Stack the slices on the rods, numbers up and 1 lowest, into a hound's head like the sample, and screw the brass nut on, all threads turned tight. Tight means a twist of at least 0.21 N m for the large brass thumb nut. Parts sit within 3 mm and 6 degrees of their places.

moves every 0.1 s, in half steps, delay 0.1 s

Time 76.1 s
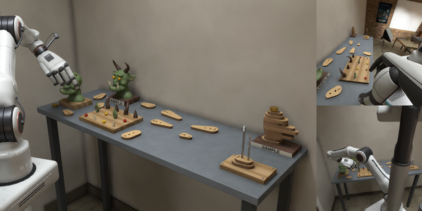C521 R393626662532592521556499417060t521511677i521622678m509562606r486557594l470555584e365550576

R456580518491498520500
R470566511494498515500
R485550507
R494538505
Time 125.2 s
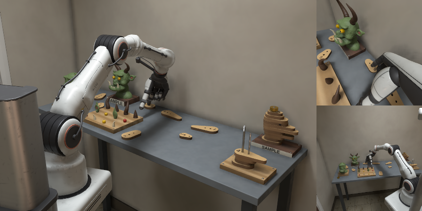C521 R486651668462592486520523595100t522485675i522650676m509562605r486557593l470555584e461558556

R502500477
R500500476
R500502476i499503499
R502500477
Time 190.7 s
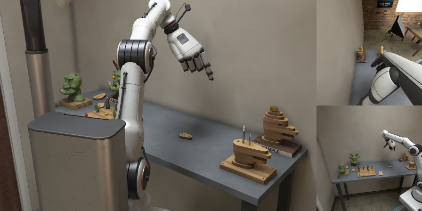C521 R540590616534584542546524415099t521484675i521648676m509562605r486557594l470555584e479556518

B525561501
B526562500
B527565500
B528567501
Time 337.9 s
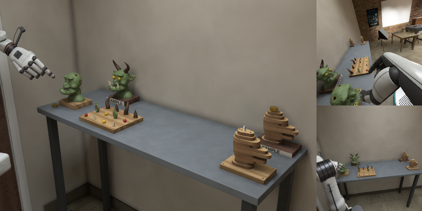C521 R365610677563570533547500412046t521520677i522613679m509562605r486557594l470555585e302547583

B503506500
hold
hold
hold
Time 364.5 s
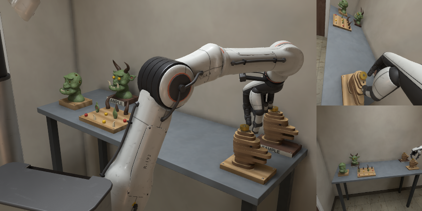C521 R582618528499600500489500599020t521537676i522595677m509561606r486557594l470555584e506554436

R436498526501496498500
R431498501503494499500t505508500
R446498472502494501500t512515500
R480498452502494501500t509519498i500500499
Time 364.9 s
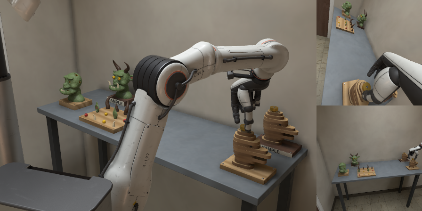C521 R569618533500600500484500599029t519529678i522596679m509561606r486557594l470555584e499552434

R522498440502494501500t502506499
R549498446501494503500t499499500
R563500473499494502500t497496500
R565502501498494499500t498497500i499499500
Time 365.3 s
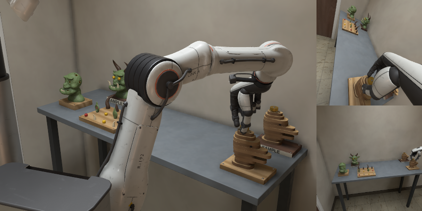C521 R573618523499600501479499598021t523539676i523601678m509562606r486557594l470555584e502552433

R552504526497496498500i499490499
R518504544497496501500i500486499
R474500552500496500500i500493499
R446498543501496498500i500499500
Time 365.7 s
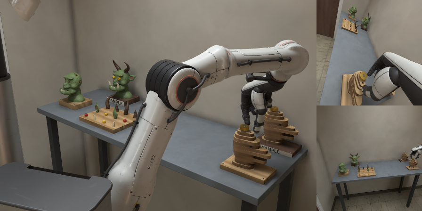C521 R581618531499600500475500597020t521537676i522595678m509562606r486557594l470555584e510557440

R440496512501494498500i500502500
R450498485502494501500t506508500
R481500472502494501500t512514500
R517498473502496501500t510517499
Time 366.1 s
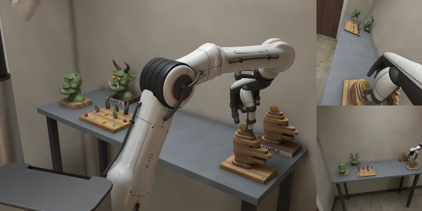C521 R572618532500600499471501596032t515525677i522595678m509562606r486557594l470555584e505555438

R525500481t505512498
R511500491t502507498
Rt499503499
hold
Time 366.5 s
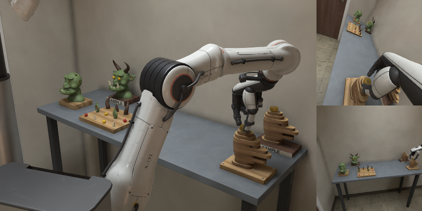C521 R574618529500600500469500595016t526541676i522595678m509562606r486557594l470555584e506555437

R499498494t497501500
R504498473t497500500
R512500455500498500500t496499500
R530498470500496500500t498496501
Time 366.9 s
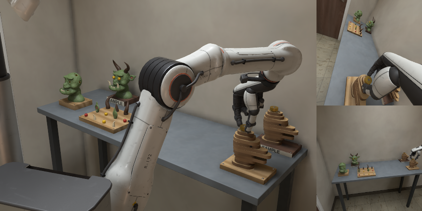C521 R575618524500600501469499595020t522541676i521604679m509562606r486557594l470555584e506554435

R546500500498496499500t499496501
R536504529498496499500i501485498
R506502548498494499500t500498500i501484498
R466498549498494499500i500493499
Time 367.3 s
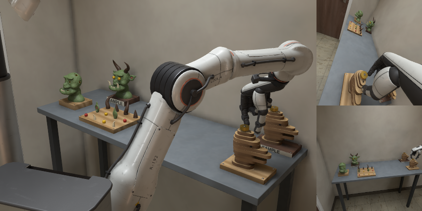C521 R581619529500600500465500594019t521537677i522594678m509562606r486557594l470555584e513559441

R438498540500494500500i499501500
R432498511501494498500
R433498485502494501500t506508499i500503500
R453498463502494504500t512515499
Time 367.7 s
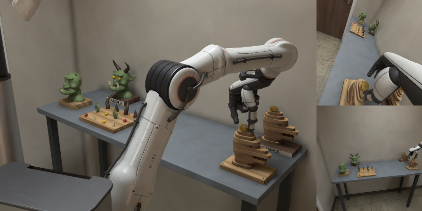C521 R572619533501600499461501592034t513522677i521594678m509562606r486557594l470555584e509557441

R491498450502494501500t509519498
R534498448502496501500t502506500i499501501
R561498462501496503500t498499500
R567500491498494503500
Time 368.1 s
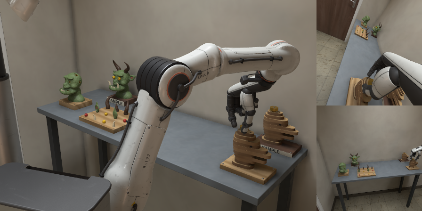C521 R574618523500600501457499590019t523540676i522599679m509562606r486557594l470555584e508555437

R561502518498494499500t498497500
R540504537497496498500i500488498
R501504547498496499500i501487497
R458498546501494498500i500495499
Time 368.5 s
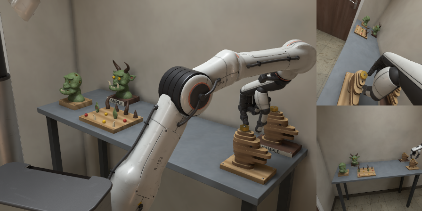C521 R582619529499600500453500588021t521537676i521597678m509561606r486557594l470555584e517561443

R432498531501494498500i500501500
R430496500501494498500
R435496477502494501500t507508500
R461498458501494503500t514516499
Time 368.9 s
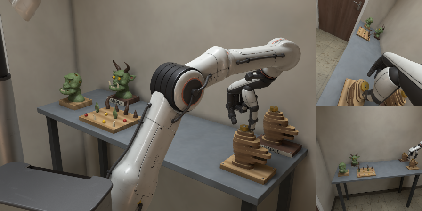C521 R570619531501600500449501586035t515523677i522596678m509562606r486557594l470555584e509557441

R498498450501496503500t511520498
R542500454501496503500t503507499
R566498468499494502500t499499500
R566500499499494502500t497496501
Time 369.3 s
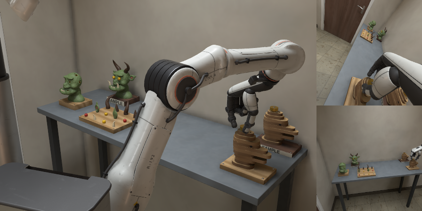C521 R573618524501600501445500584017t524541676i522596678m509562606r486557594l470555584e509556439

R558502525498494499500
R536508542497496498500i498493499
R497512549498496499500i499493500
R454504541499496497500
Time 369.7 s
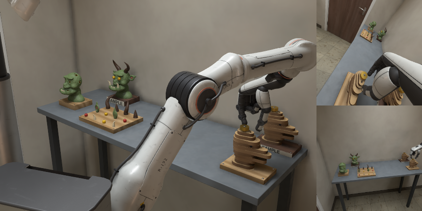C521 R581619531499600500441500581021t522537677i521596678m509561606r486557594l470555584e522566448

R431496523501494498500i500499500
R428494492501494498500
R438496470502494501500i500501500
R465496452501496503500t516514500
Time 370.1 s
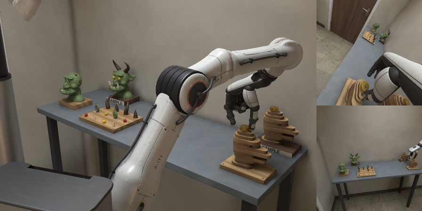C521 R570619531502600500437501578036t507522677i522595678m509562606r486557594l470555584e513560444

R500498447499496504500t520520499
R545500460499496502500t507510499
R570500480499496502500t499500500
R566500509499494502500t496497500
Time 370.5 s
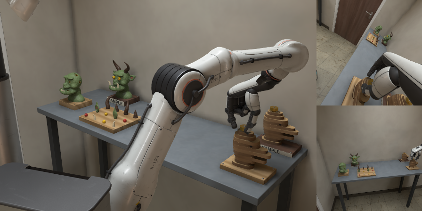C521 R574618523501600500434500576017t525541676i522596678m509562606r486557594l470555584e513559442

R553502532500494500500
R529506547498496499500t498498500i498490498
R489508548498496499500i500489498
R446500536499494497500i500495499
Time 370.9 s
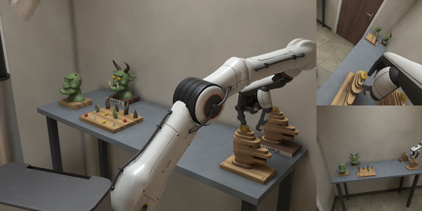C521 R581619531499600500431499572021t521537676i521597678m509561606r486557594l470555584e525570450

R430496510499494497500i500500501
R442494482501494498500i500501500
R463496465502496501500t507507499i500501500
R499498470501496503500t515514500
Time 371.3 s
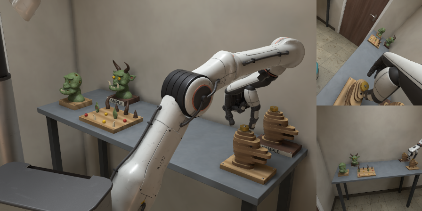C521 R571618530502600500427501568032t510525677i522595678m509562606r486557594l470555584e517563447

R526500484501496503500t516517499
R527502497t509513498
R511500498t504508498
Rt500505499
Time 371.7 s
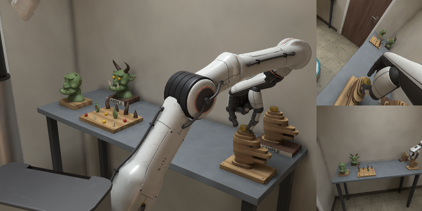C521 R574619529500600500426500567017t527540676i522596678m509562606r486557594l470555584e520566448

Rt498503500
Rt496498500i500498500
Rt495496500i500492500
R497500501t495496500i501489500
Rt497501500i500499499
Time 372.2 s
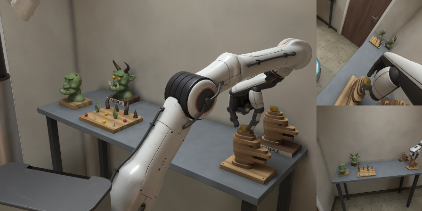C521 R574619529500600500426500567017t523537676i522589678m509562606r486557594l470555584e520566448

Rt499512498i501494497m500500497r500500497l500500498
R499498497t501521495i502487494m500499495r500500496l501500496
R498498499500502500500t501523494i502484495r500500496
R498498499500512500500t502524493i503481494m500500495r500500496l501501496
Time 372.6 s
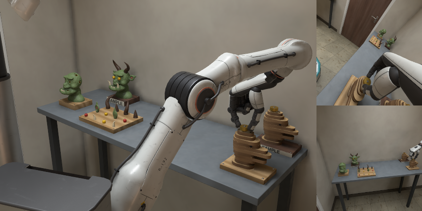C521 R575619528500600500426500567012t522540676i523587676m509561602r486557591l470556581e521566448

R498498499500526500500t502526492i504479493m500500495r500500496l501501496
R497498501500532500500t502527491i504477491m500500496r500500496
R497498501501532498500t503529491i503475491m500500496r499501496l500501497
R498498499503530499500m500500496r499501496l500501497
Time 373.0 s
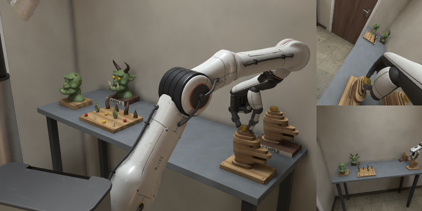C521 R575619528500600499440501580011t520541676i524586676m509561596r487557586l471557577e517562445

R500498500503532499500t505529491m500500496r500501496l500501497
R502500501501532498500t506529491i503477491m500501496r500501497l500501497
R503502499501532498500
R501510498501532498500t503519494i502485494m500502498r499502499l500501499
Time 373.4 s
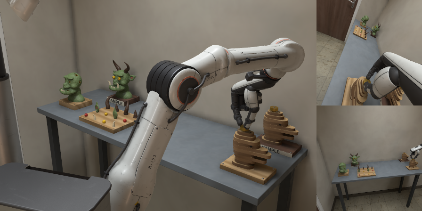C521 R574617529499600500463500593000t520550674i524580675m509562591r486558581l469558573e509556439

R504512498501532498500
R504512498499532497500t505519493i502483493r499502499
R504512498499534497500
R507512497499534497500
